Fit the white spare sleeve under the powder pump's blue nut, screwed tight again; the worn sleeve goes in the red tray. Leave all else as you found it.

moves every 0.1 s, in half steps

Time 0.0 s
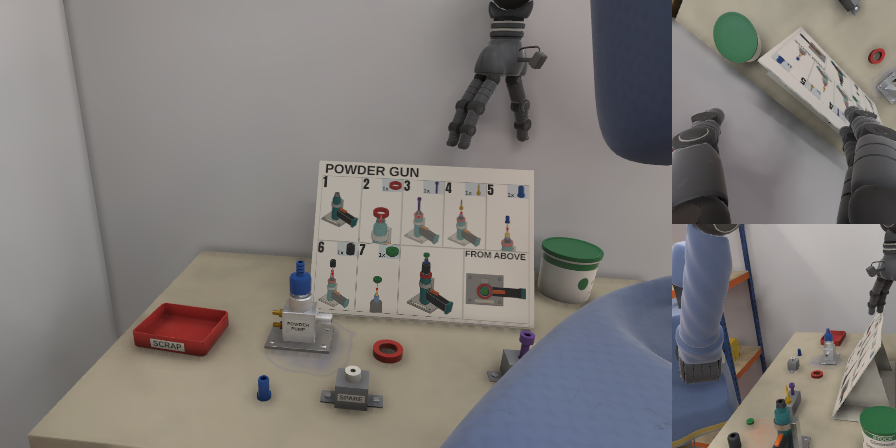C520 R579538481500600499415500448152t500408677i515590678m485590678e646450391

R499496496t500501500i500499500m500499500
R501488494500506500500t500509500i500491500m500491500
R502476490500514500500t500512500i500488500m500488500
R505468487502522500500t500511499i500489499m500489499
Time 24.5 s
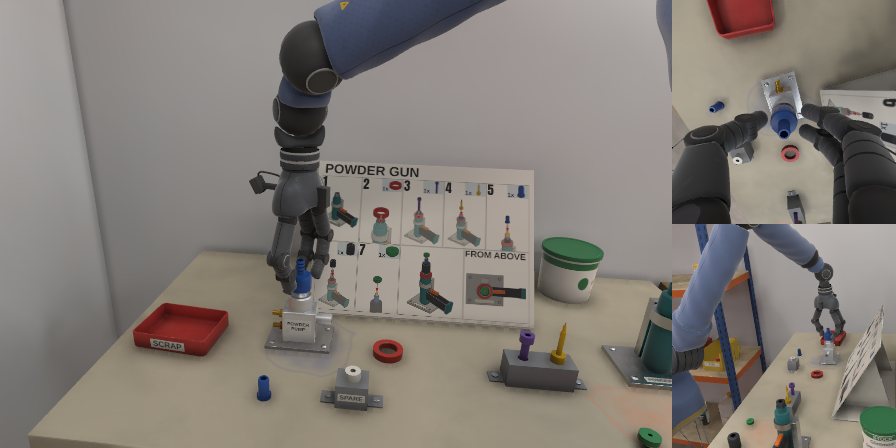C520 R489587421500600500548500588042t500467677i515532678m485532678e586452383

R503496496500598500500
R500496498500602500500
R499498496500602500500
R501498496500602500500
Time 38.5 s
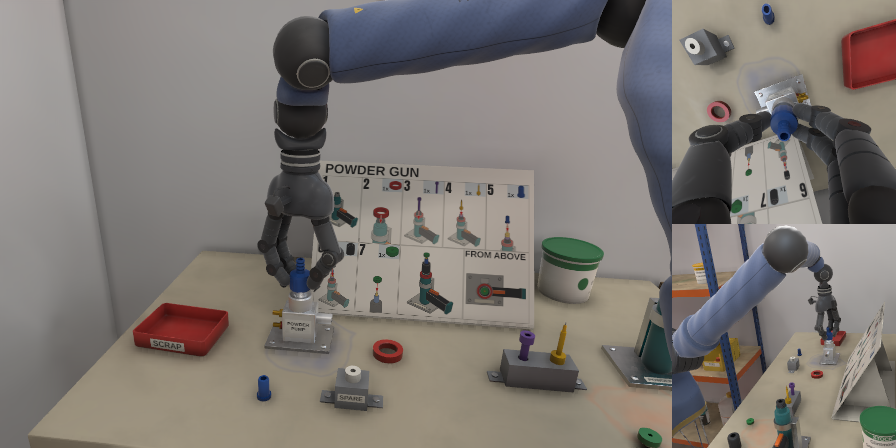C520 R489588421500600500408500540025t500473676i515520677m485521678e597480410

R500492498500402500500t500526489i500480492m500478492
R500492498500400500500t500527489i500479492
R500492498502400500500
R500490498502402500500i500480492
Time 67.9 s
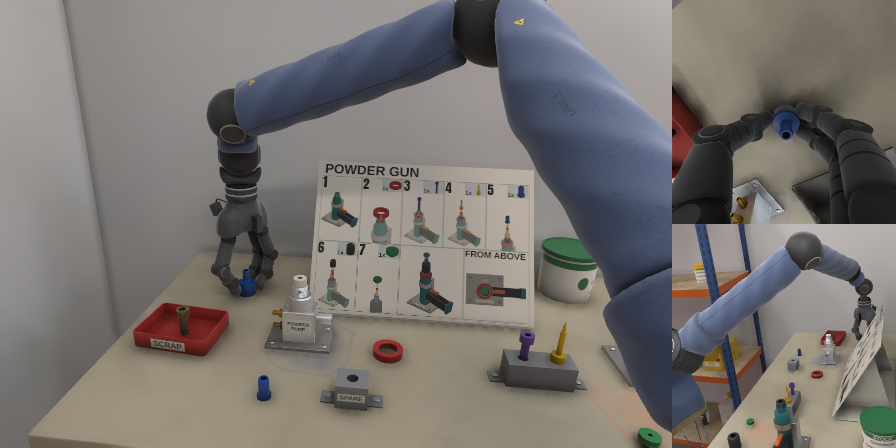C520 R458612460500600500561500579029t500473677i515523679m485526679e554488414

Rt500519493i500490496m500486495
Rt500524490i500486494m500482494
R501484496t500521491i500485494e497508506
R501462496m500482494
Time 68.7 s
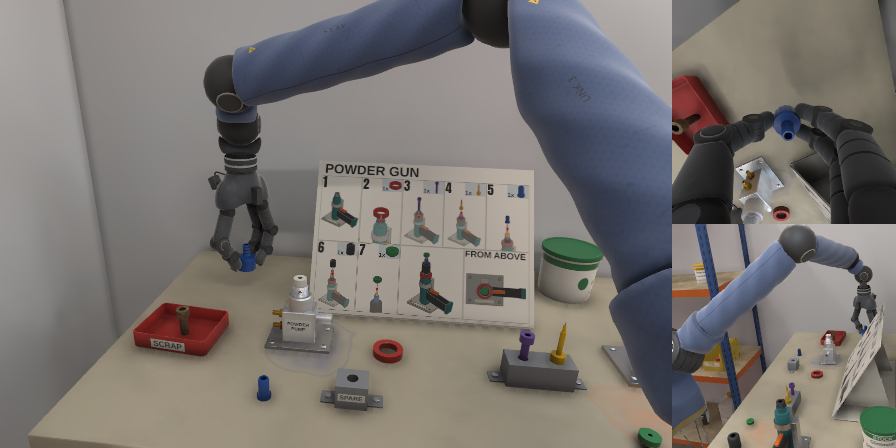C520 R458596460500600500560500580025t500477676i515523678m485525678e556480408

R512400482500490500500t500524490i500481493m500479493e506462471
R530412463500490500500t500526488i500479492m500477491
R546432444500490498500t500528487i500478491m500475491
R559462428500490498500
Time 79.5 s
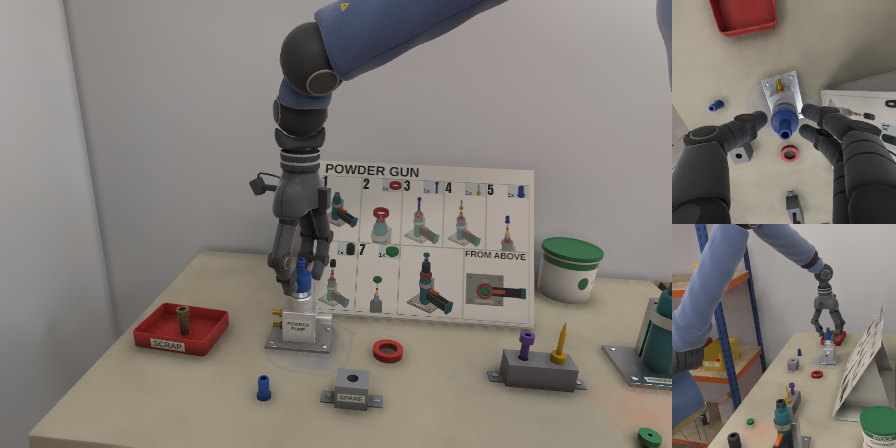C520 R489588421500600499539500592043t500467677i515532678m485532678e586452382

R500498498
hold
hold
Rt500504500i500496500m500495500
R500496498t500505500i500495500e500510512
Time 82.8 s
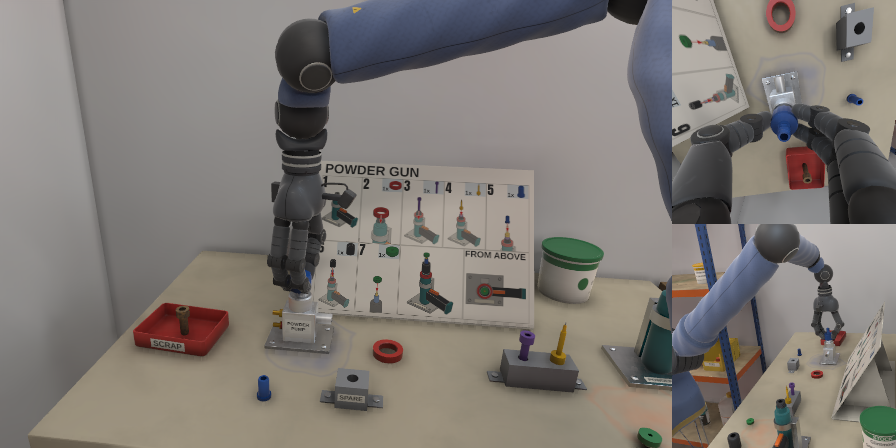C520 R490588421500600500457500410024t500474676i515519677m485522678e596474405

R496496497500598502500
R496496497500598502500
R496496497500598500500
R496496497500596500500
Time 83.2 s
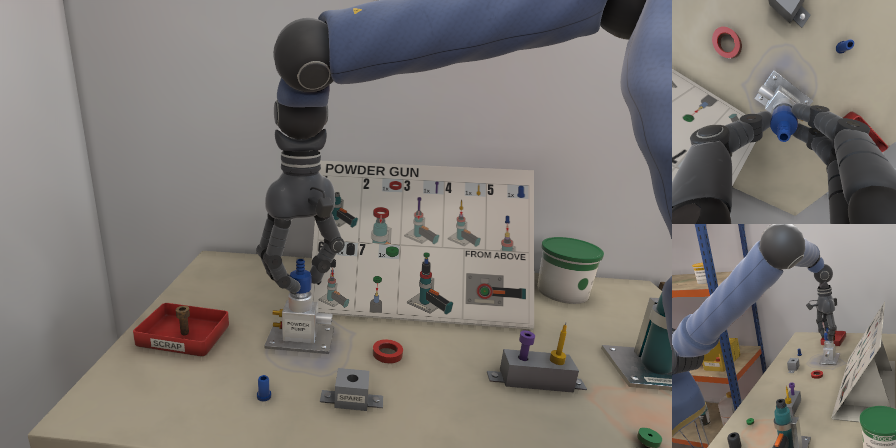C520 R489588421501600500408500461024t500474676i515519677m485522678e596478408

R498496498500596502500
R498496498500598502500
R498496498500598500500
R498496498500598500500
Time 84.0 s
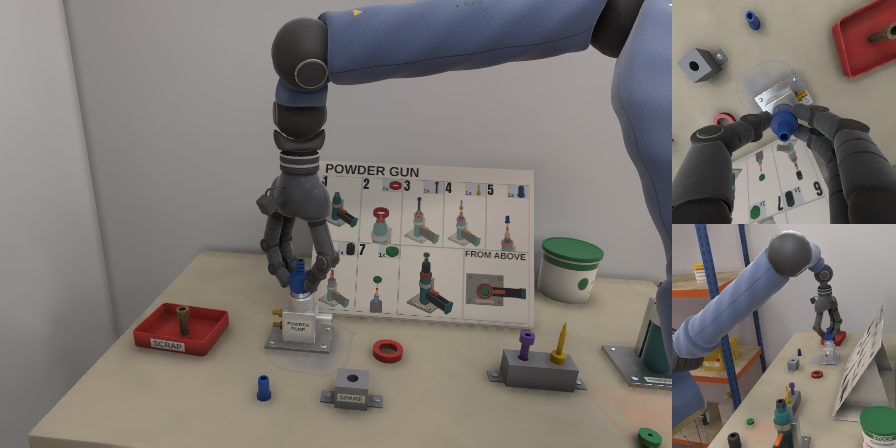C520 R489588421500600500422500563024t500474676i515519678m485522678e597484412

Rt500521492i500487496m500483494
Rt500519493i500488496m500485495
Rt500507497i500495498m500494498
Rt500499500i500500499m500501500
Rt500498500i500502500m500502500
Rt500498500i500503500m500503500
Rt500497500i500504500m500504500
Rt500493500i500511500m500509500
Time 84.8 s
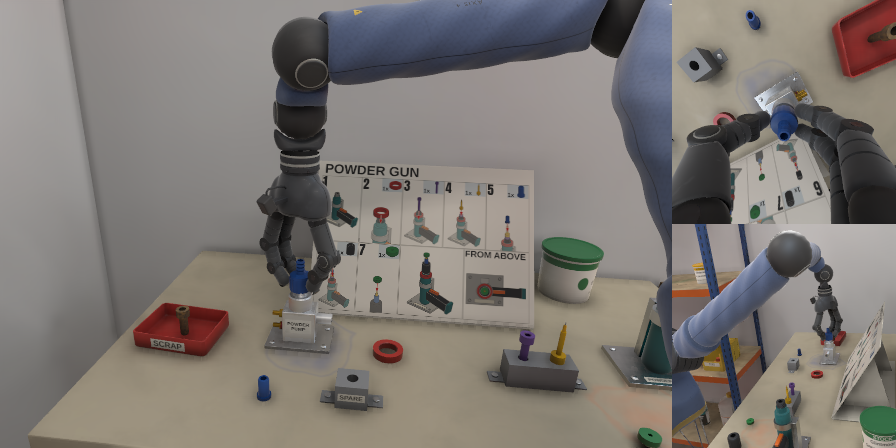C520 R489588421500600499422501563033t500470676i515524678m485527678e597484412

Ri500511500m500507500
Rt500498500i500507500
hold
R501496496502496500500
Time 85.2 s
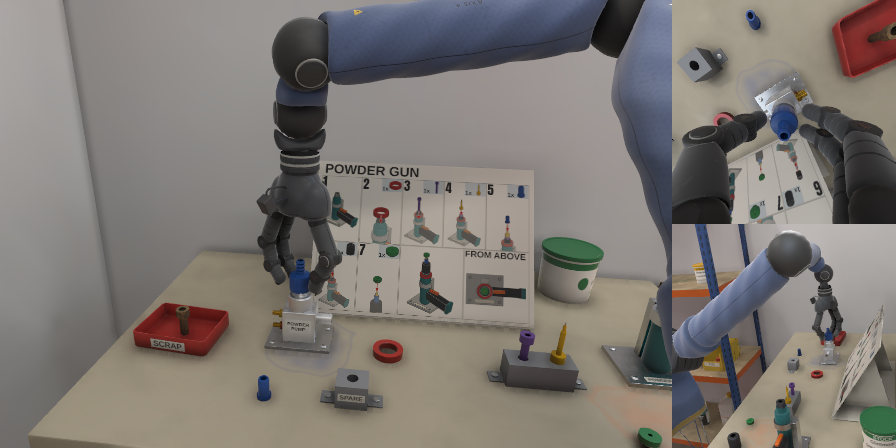C520 R489588421500600500422500563044t500466676i515532678m485533679e597484412

R501496496502464500500e500490492
R500496498500426500500
R500496498500408500500
R502498498500404500500
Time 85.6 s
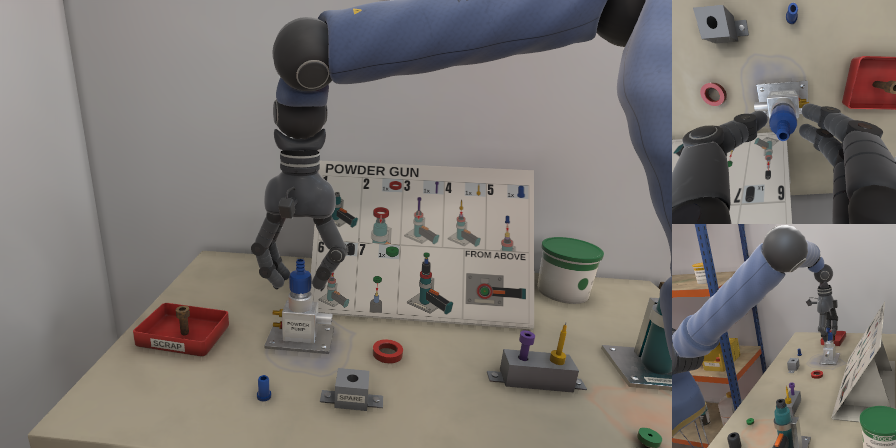C520 R489588421500600500401500514044t500466676i515532678m485533679e597480410

R502496498500404500500
R500496498500402500500
R501496496502402500500
R501498496502402498500
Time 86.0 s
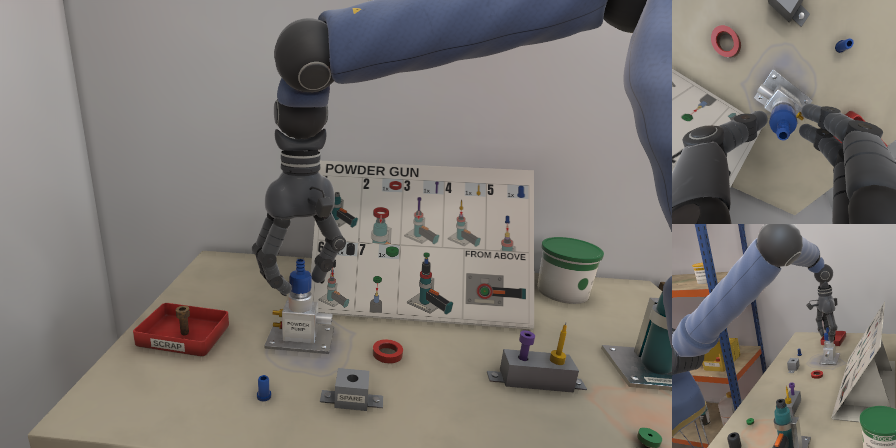C520 R489588421500600500417500445044t500466676i515532678m485533679e596476407

R500496498502402498500
R500496498500404500500
R500496498500404500500
R502496498500404500500
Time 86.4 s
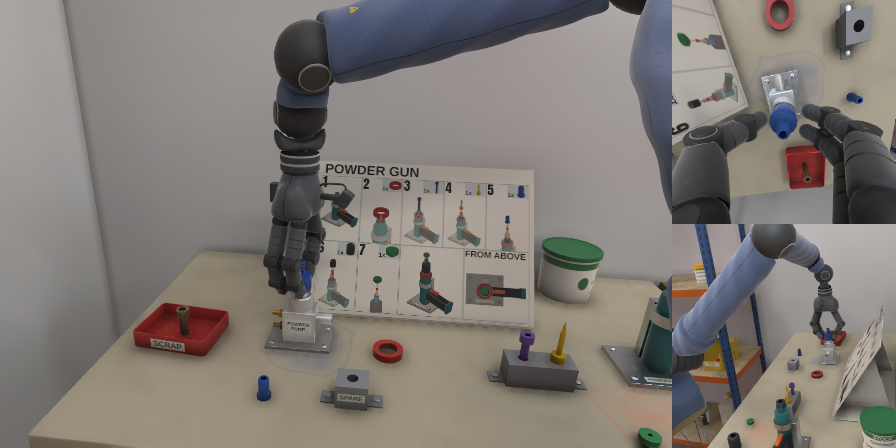C520 R489588421500600500474500403044t500466676i515532678m485533679e595472403

R500496498500404500500
R500496498502404500500
R500496498502402500500
R500496498500404500500
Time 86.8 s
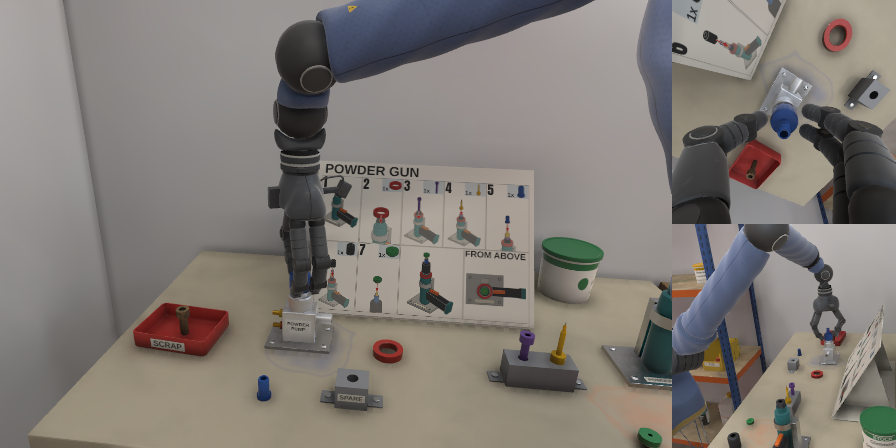C520 R489588421500600500545500411044t500466676i515532678m485533679e594467398

R500496498500402500500
R500498498502402500500
R501496496502402500500
R501496496500400500500
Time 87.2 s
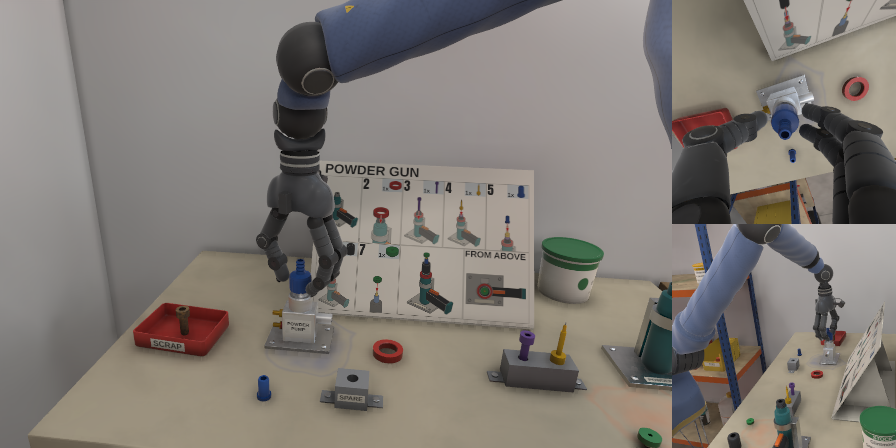C520 R489588421500600500593500464044t500466676i515532678m485533679e591462393

R500496498500400500500
R500496500502400500500
R500496498502400500500
R503496496500398500500
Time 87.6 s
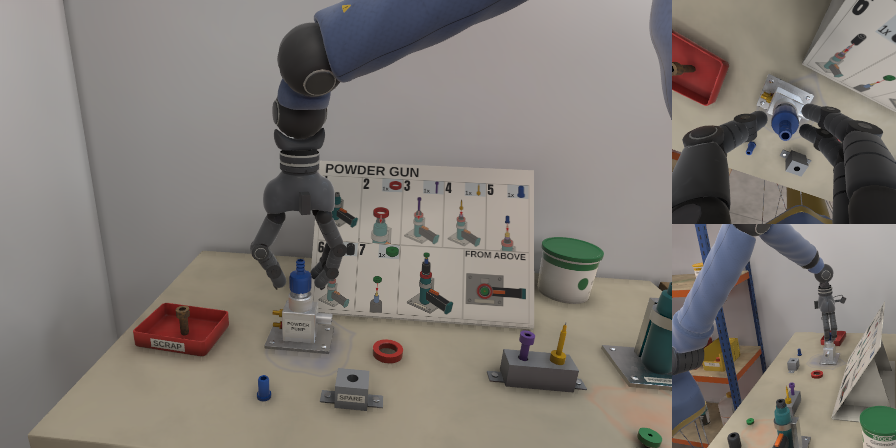C520 R489588422500600500593500537044t500466676i515532678m485533679e588456387

R501496496500398500500
R500498498500402500500
R500498498502402498500e484488487
R500496498502428500500
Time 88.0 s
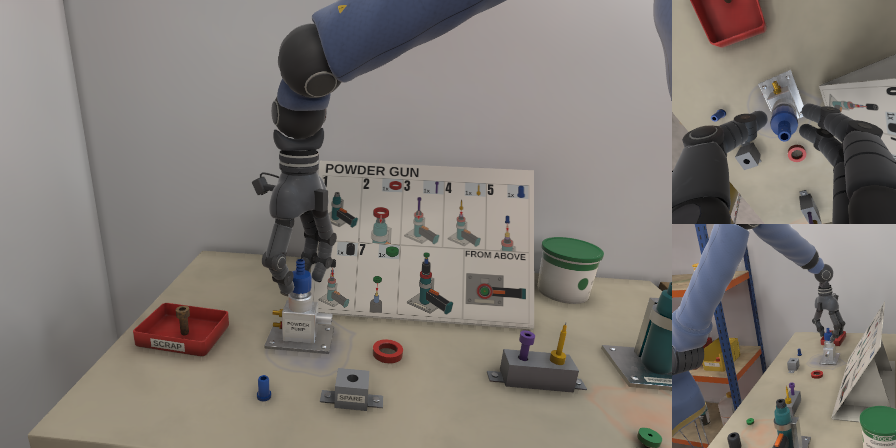C520 R489588421500600500545500589044t500466676i515532678m485533679e585452382

R500496498500466500500
hold
hold
hold
R503496496t500505500i500496500m500494499
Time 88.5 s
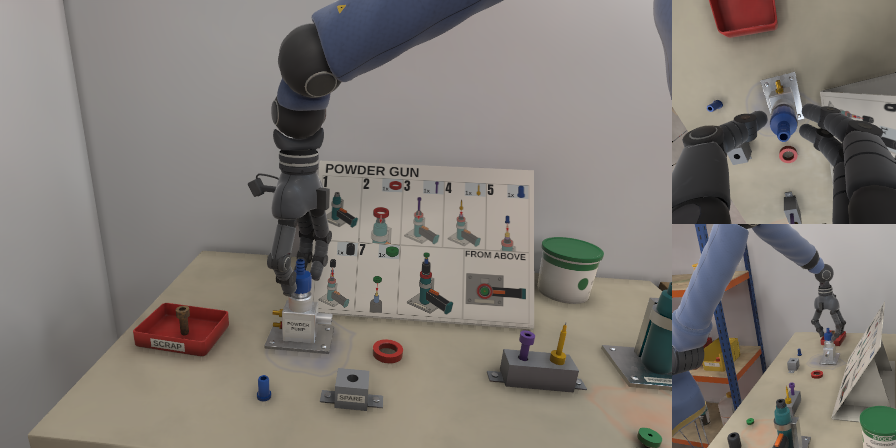C520 R489588422500600500538500592044t500466676i515532678m485533679e584451381

Re509514518
R503498496i500496500
Rt500504500i500496500m500495500e506514520
R501496496t500499500i500496500
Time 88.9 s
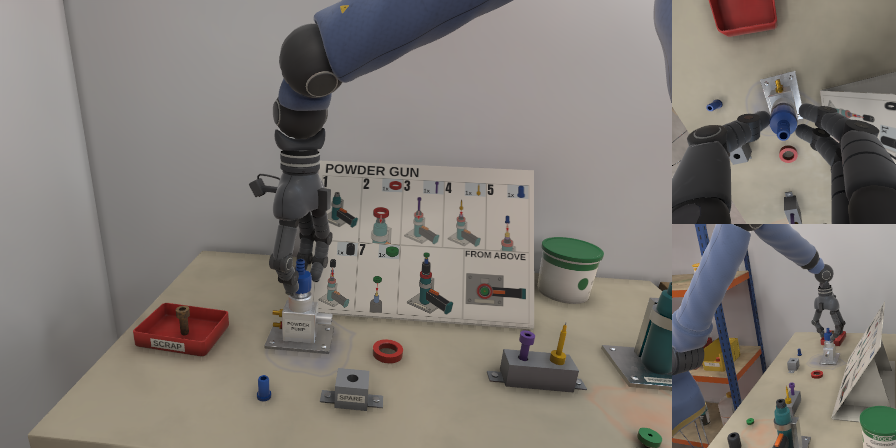C520 R489588422500600500538500592034t500471676i515528678m485527678e586453383

Rt500499500i500496500m500496500
Rt500499500i500496500m500496500
Ri500496500m500496500
Ri500496500m500501500
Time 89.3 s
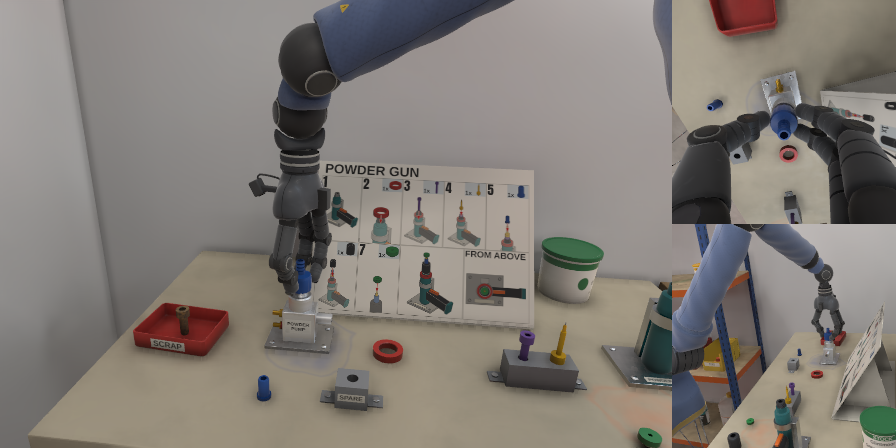C520 R489588421500600500538500592030t500470677i515522678m485523678e586453384

Ri500496500m500501500
Ri500496500
Rt500506499i500497499m500495499
Rt500514496i500491497m500488497
Rm500489497
R501496496500508500500t500514495i500489496m500488496e503512515
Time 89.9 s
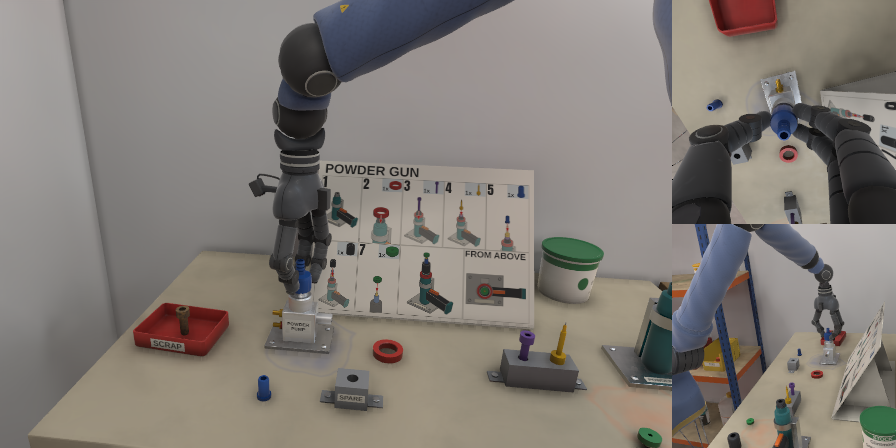C520 R489588421500600500538500592026t500473676i515520678m485522678e586453384

R501496496500538500500t500517494i500487495m500486495e514526531
R500496498500568502500t500519492i500484494m500484494
R501496496500584502500t500523491i500482493m500481493
R501496496500594500500t500526489i500480492m500479492
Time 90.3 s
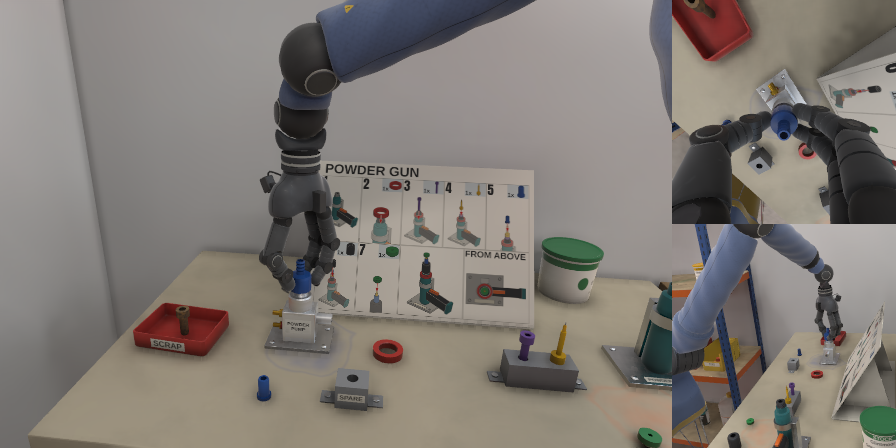C520 R489588421500600500573500568024t500474676i515520677m485521678e590458389

R501496496500598500500
R501496496500600500500
R501496496500598500500
R501496496500598502500
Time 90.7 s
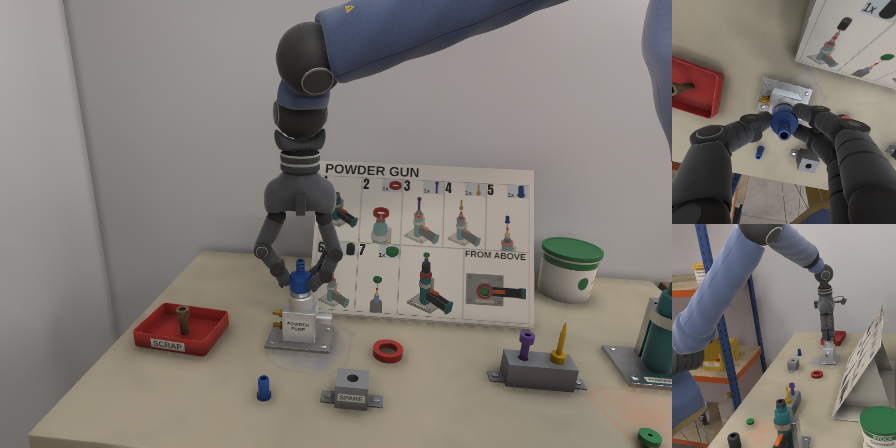C520 R489588422500600500600500492024t500474676i515520677m485521678e593464396

R501496496500596502500
R501496496500598502500
R499496496500598500500
R499496496500596500500
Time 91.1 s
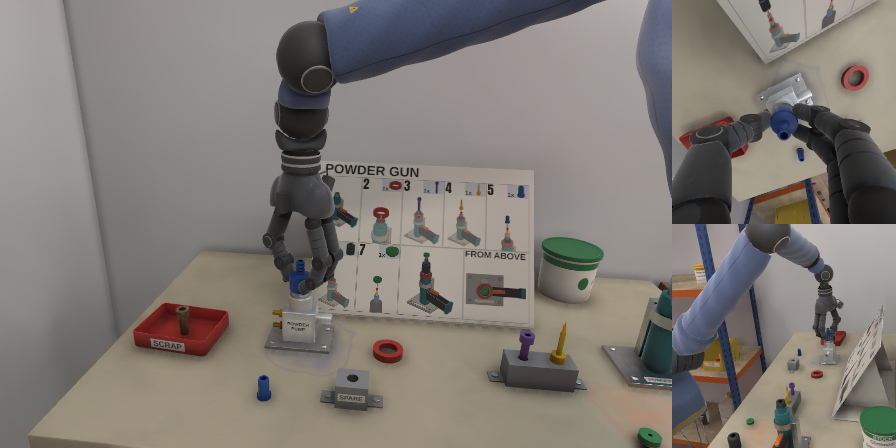C520 R489588422500600500576500435024t500474676i515520677m485521678e594468400

R499496496500598500500
R499496496500598502500
R499496496500596502500
R499496496500596500500
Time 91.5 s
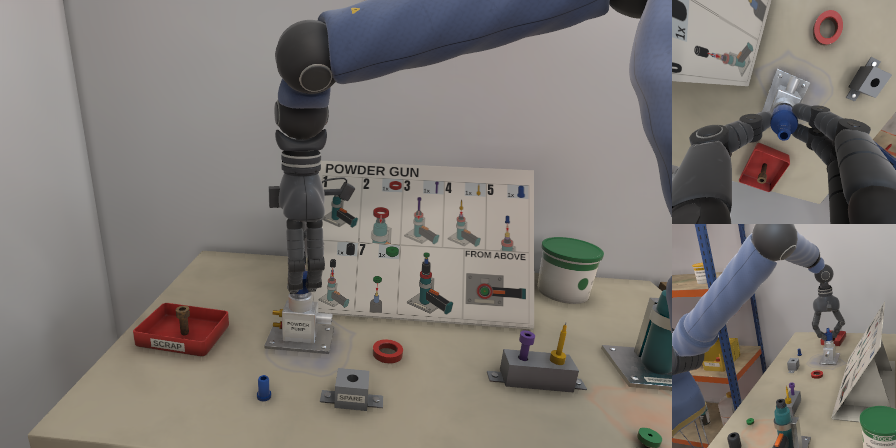C520 R489588421500600499514499401024t500474676i515520677m485521678e596473404

R499496496500594500500e500512512
R499496496502592500500
R499496496502592500500
R499496496500594502500
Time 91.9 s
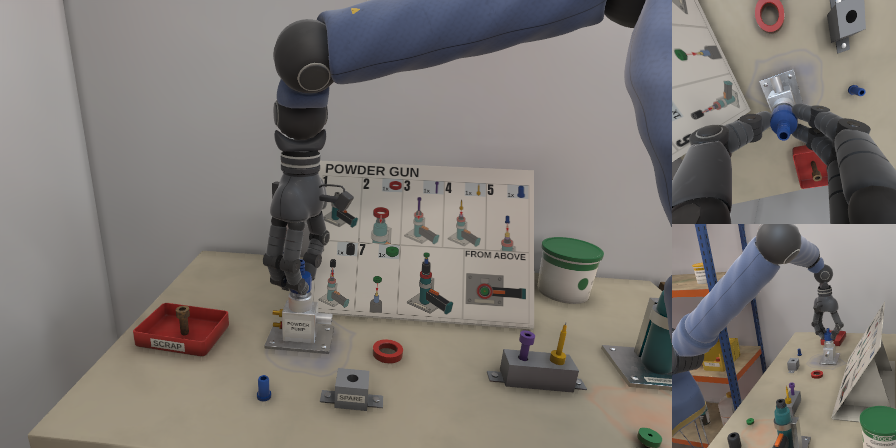C520 R489588421500600500447500415024t500474676i515519677m485521678e596476406

R498496498500596502500
R498496498500596500500
R498496498500598500500
R498496498500598500500
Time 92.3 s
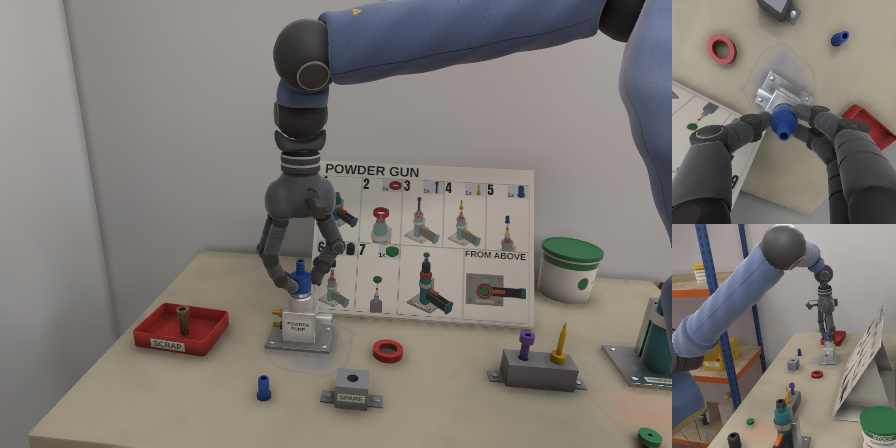C520 R489588421500600500404500471024t500474676i515519677m485521678e597480409

R500496498500596500500
R500496498500596500500
R501496496500598500500
R501496496500590500500
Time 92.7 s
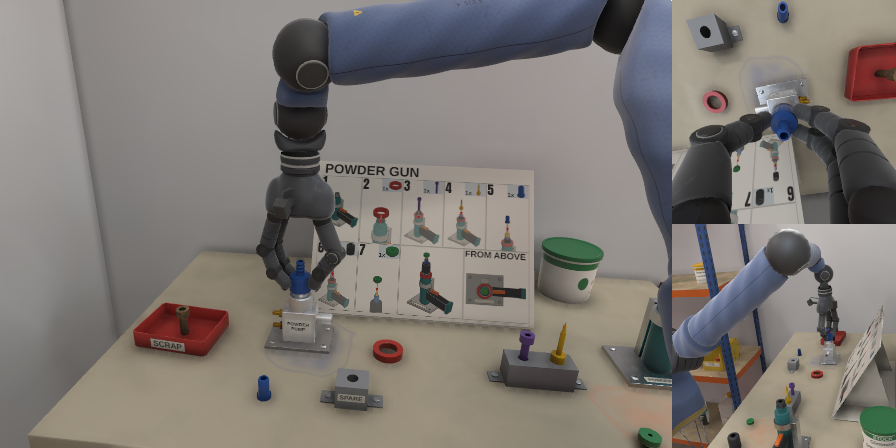C520 R489588421500600500409500542024t500474676i515520677m485521678e597483412

R501496496500558500500
hold
Rt500523490i500482493m500481492
Rt500518493i500486495m500485494
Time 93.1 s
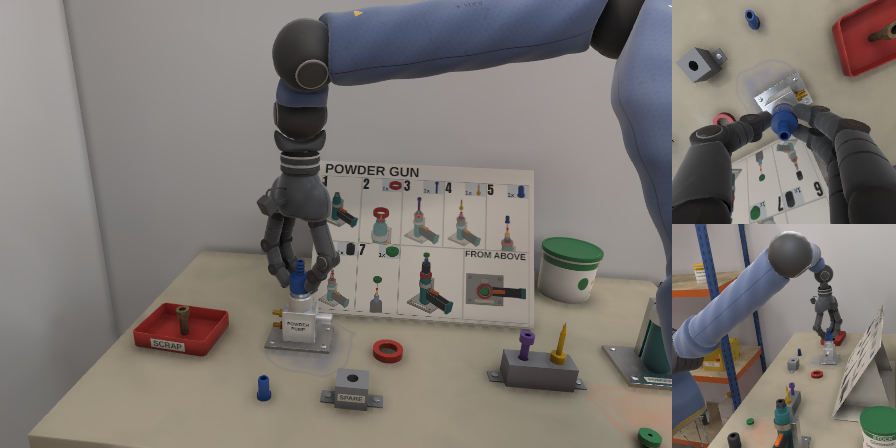C520 R489588421500600500422500563024t500474676i515520677m485522678e597484413

Rt500514495i500489496m500488496
Rt500505499i500496499m500496499
Rt500499500i500501500m500501500
Rt500498500i500502500m500502500
Rt500497500i500502500m500502500
Rt500496500i500503500m500503500
Rt500494500i500510500m500508500
Rt500497500m500508500
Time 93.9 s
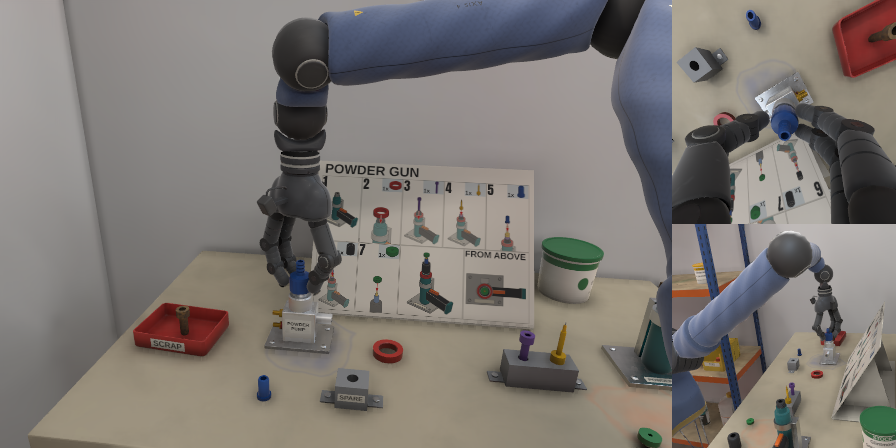C520 R489588421500600499422501563039t500467676i515528678m485529678e597484413

Ri500506500m500505500
hold
R500498498502494500500
R500498498502460500500e496470477
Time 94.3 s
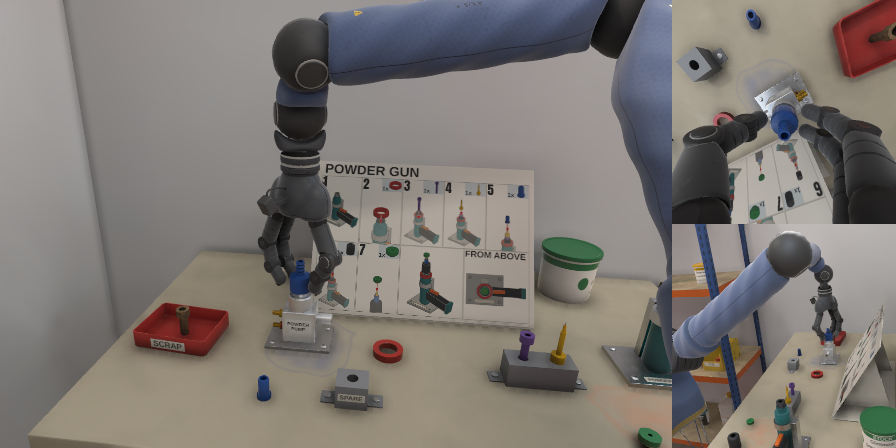C520 R489588421500600500421500562042t500467676i515532678m485532678e597484413

R500496498500422500500
R501492496500404500500
R502496498500402500500
R502498498500404500500
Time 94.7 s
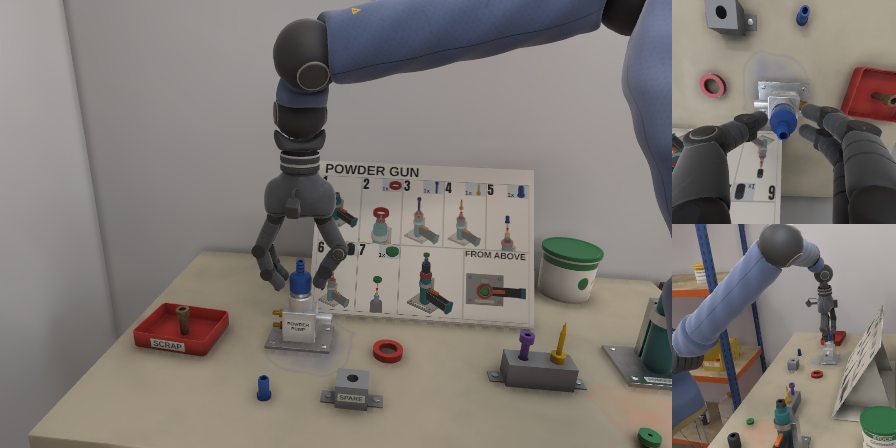C520 R489588421500600500400500502042t500467676i515532678m485532678e596477407

R500498498500410500500
R500496498502410500500e496494497
R500496498502408500500
R501496496500404500500
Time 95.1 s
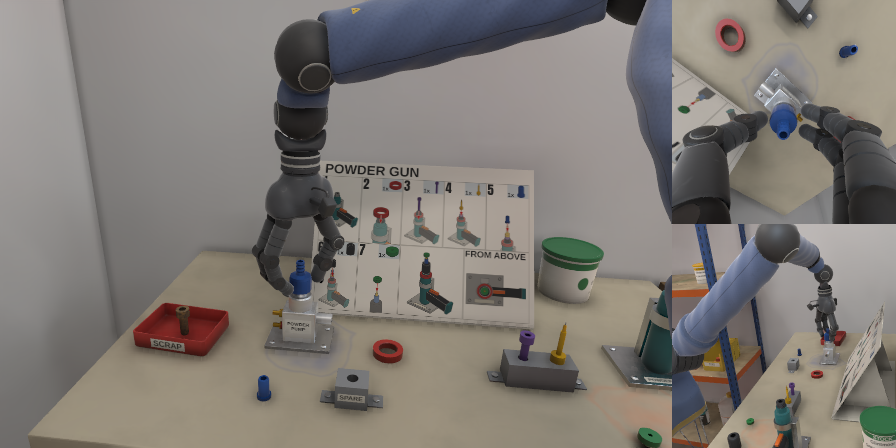C520 R489588421500600500427500431042t500467676i515532678m485532678e595473404

R501496496500402498500
R500496498502400500500
R500496498502400500500
R502496498500402500500
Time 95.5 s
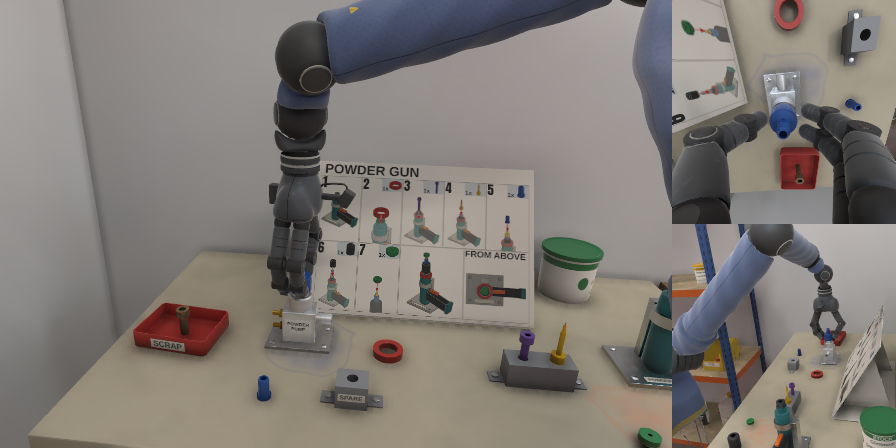C520 R489588421500600500484500401042t500467676i515532678m485532678e594469400

R500498498500402500500
R500498498500402500500
R501496496502402500500
R500496498502400500500
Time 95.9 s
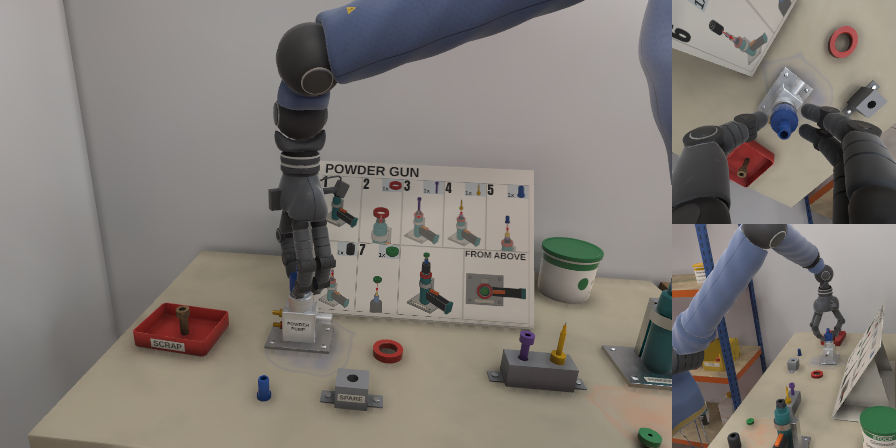C520 R489589421500600500562500421042t500467676i515532678m485532678e592463394

R500496498502400500500
R500496498500402500500
R501496496500402500500
R501496496500402500500
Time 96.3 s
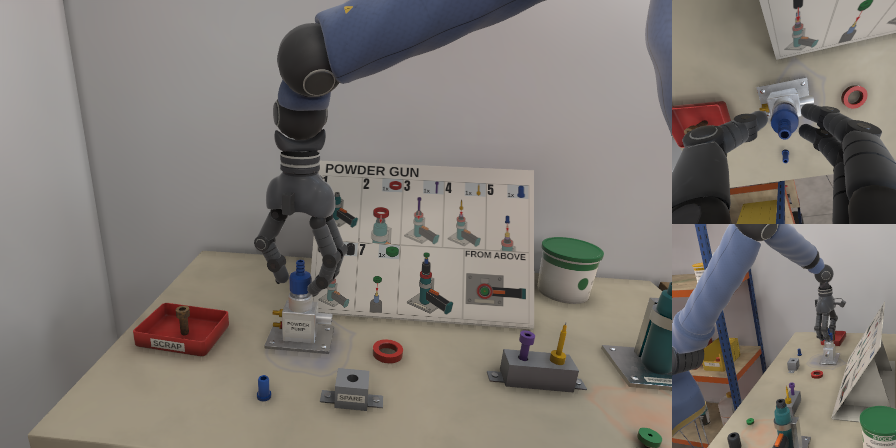C520 R489589421500600499597500475042t500467676i515532678m485532678e590459391

R500496498502402500500
R502496498502402500500
R503496496502402500500
R501498496500402500500
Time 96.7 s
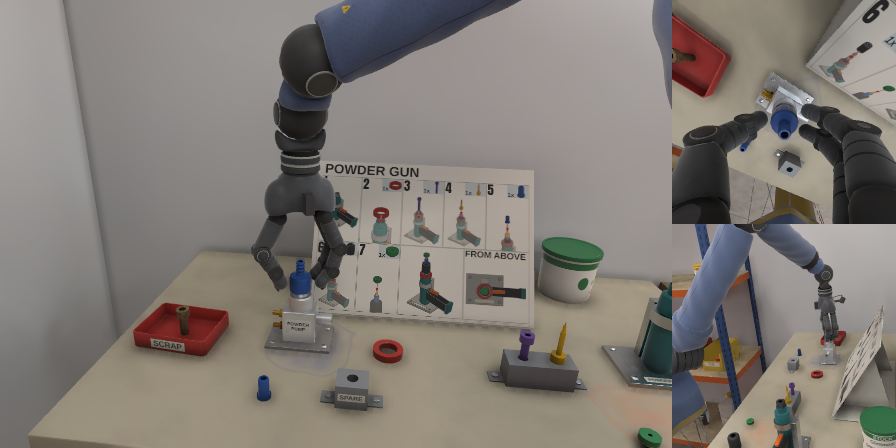C520 R489588421500600500589500546042t500467676i515532678m485532678e587454384

R500498498500404498500e481488484
R500498498500406498500e489498496
R500496498500406500500e497502504
R502496498500410500500e501504506
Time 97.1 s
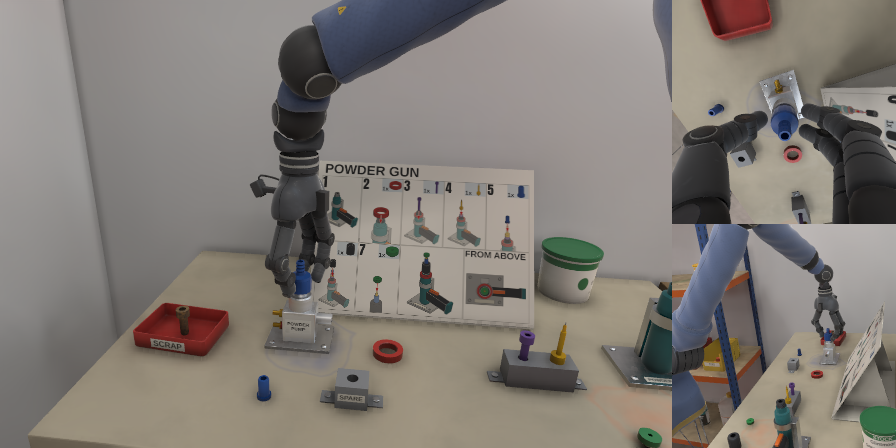C520 R489589421500600500537500593042t500467676i515532678m485532678e585451381

R502496498502440500500
hold
hold
hold
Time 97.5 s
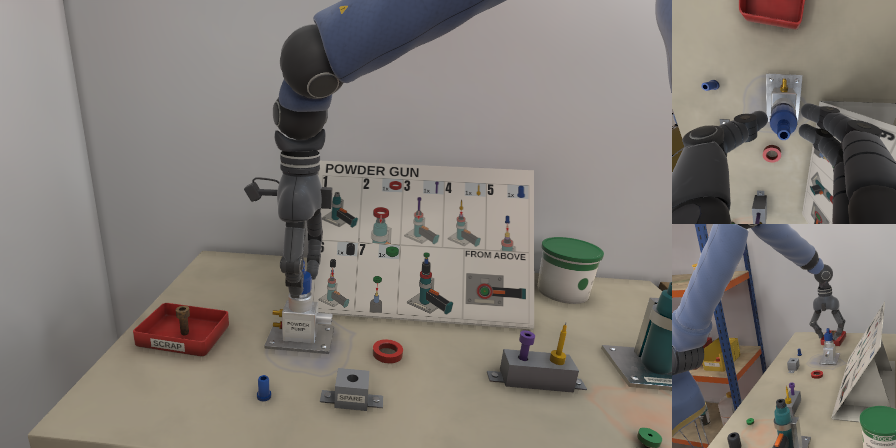C520 R489588421500600500511500599042t500467676i515532678m485532678e585451381

hold
R501498496t500504500i500496500m500495500e501510515
Re506516522
R501496496t500504500i500496500m500495500
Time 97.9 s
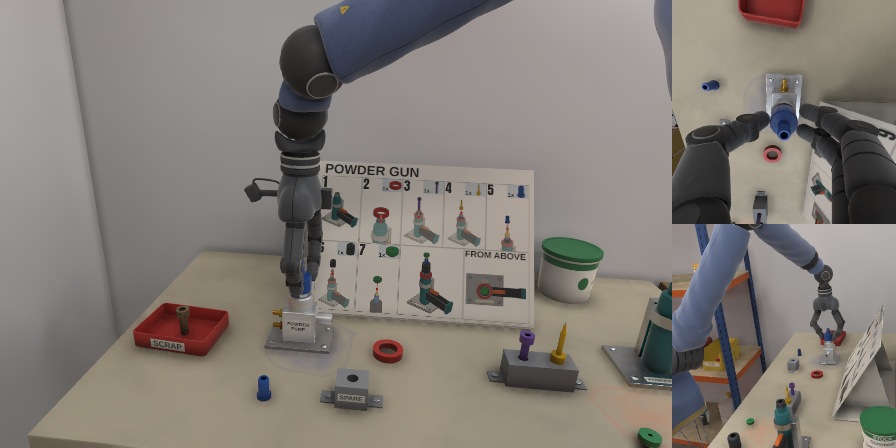C520 R489589421500600500511500599036t500470676i515529678m485528678e586452383

Rt500504500i500496500m500495500
Rt500504500i500496500m500495500
Rt500499500i500496500m500495500
Ri500496500m500495500
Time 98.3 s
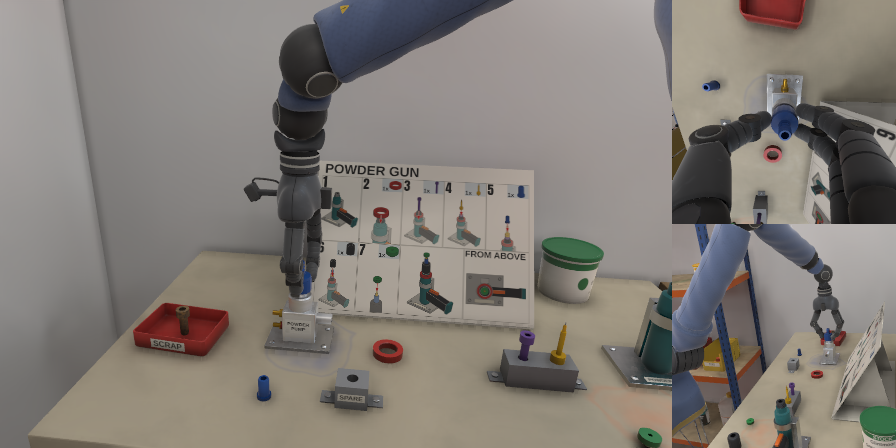C520 R489588421500600500511500599030t500471676i515524678m485523679e586453383

Ri500496500m500500499
R501498496i500496500
Ri500496500
Rt500504499i500498499m500496499
Rt500515496i500489496m500487497
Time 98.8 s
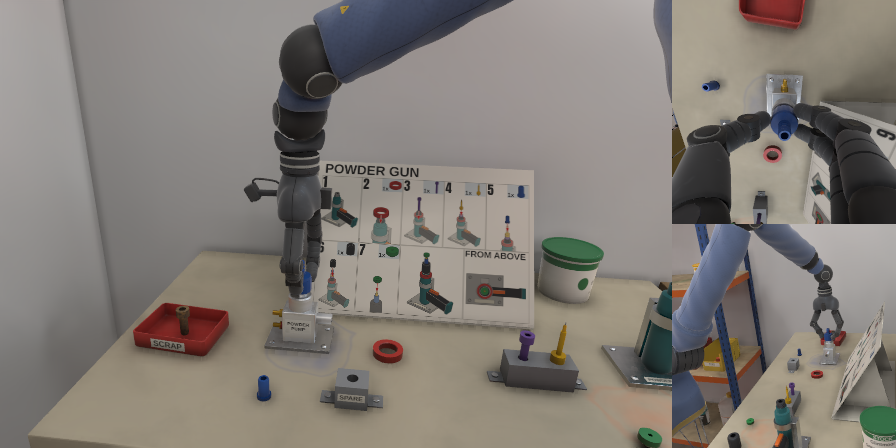C520 R489588421500600500511500599028t500472676i515522678m485523677e586453383

Rt500524491i500482493m500480494
Rt500526489i500479491m500478492
R501496496500514500500t500522491i500481493m500481493e509522528
R501496496500548500500t500518494i500485495m500484495
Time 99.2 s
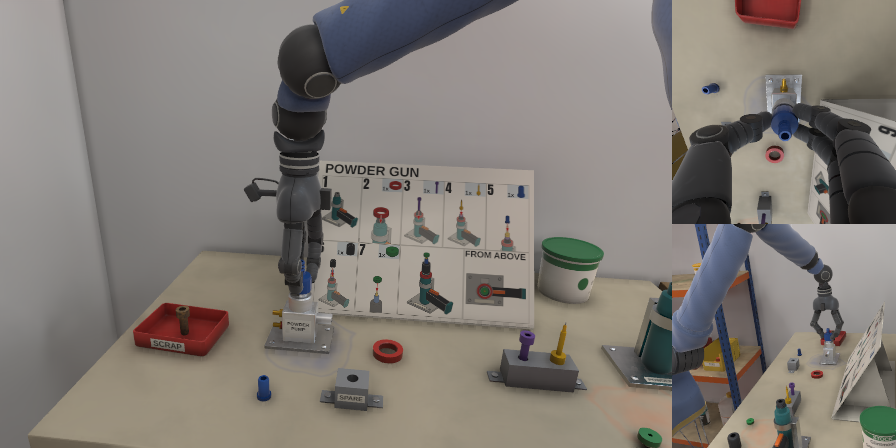C520 R489589421500600500520500598024t500474675i515520677m485522677e587454385

R502496498498574502500t500521492i500482493m500481493
R501496496500588502500t500524490i500480492m500479492
R501496496500596500500t500526489i500479492m500477492
R501496496500598500500
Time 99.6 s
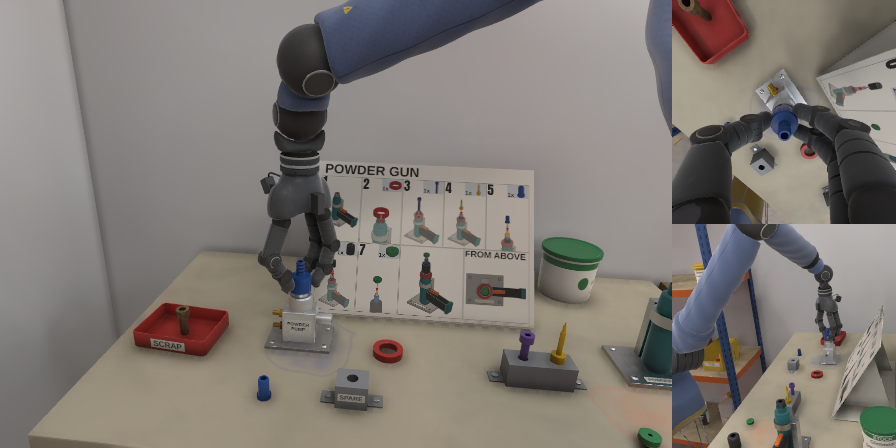C520 R489589421500600500576500565024t500474676i515520677m485521678e590459391

R501496494500598502500
R501496494500598502500m500477491
R501496494498598502500
R501496494500596502500
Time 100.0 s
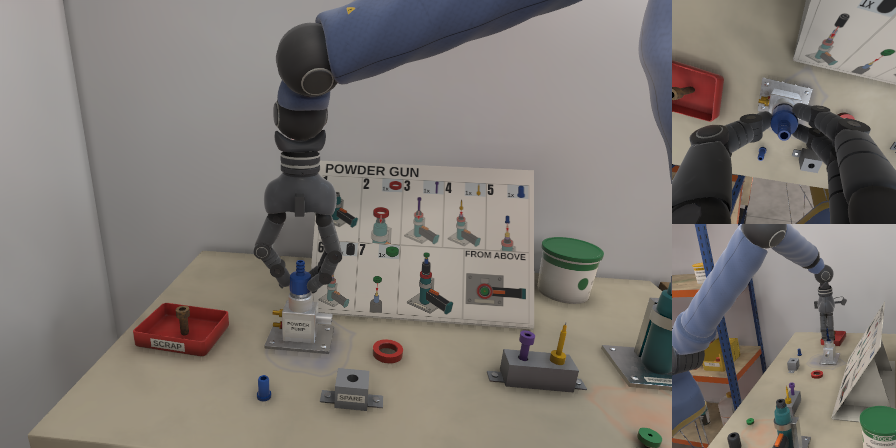C520 R489589422500600500600500497024t500474676i515520677m485521678e592464396

R499496494500596500500
R499496494500598500500
R499496494500598502500
R499496494500598502500e512536531
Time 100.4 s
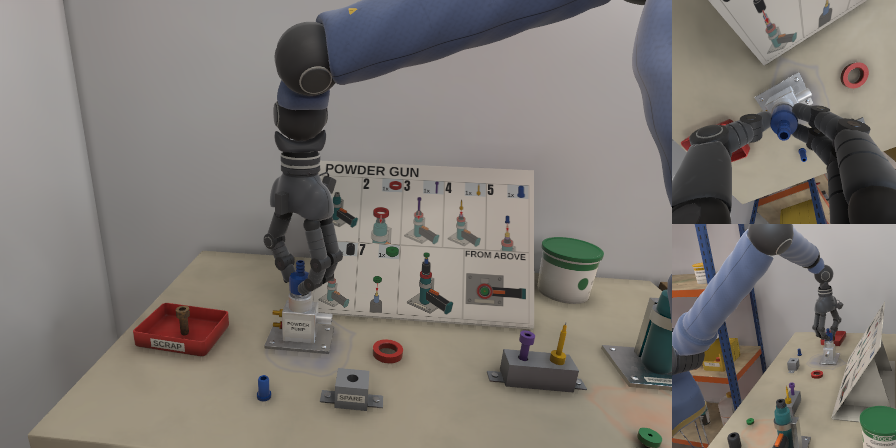C520 R489589422500600500573500432024t500474676i515520677m485521678e594469400

R499496494500598502500
R499496496500596502500
R497496495500596500500
R497496495500594500500e498510510
